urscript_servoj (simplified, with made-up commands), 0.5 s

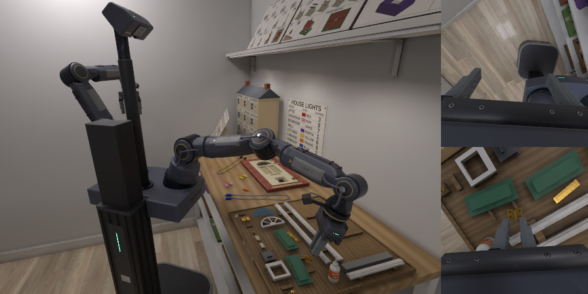R joints 100 60 -49 30 40 95 139, -165 -724 942, -5 30 -95, 99 16 0, 16. L joints -6 -9 -4 99 -21 91 2, 321 310 1231, 0 0 -100, 0 -100 0, 110. Torso joints 588. Base. Camera -807 -672 1471, 89 34 -32, 34 -94 -3
right: servoj([1.7402, 1.0415, -0.8537, 0.5305, 0.6995, 1.6594, 2.4209])
right: rq_move(217)
left: servoj([-0.1019, -0.1508, -0.0702, 1.7233, -0.3605, 1.5810, 0.0312])
left: rq_move(0)
set_torso([0.588])
set_base([0.000, 0.000, 0.0000])

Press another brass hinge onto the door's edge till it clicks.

right: servoj([1.7314, 1.0397, -0.8543, 0.5495, 0.6976, 1.6465, 2.4166])
set_base([0.000, 0.000, 0.0005])
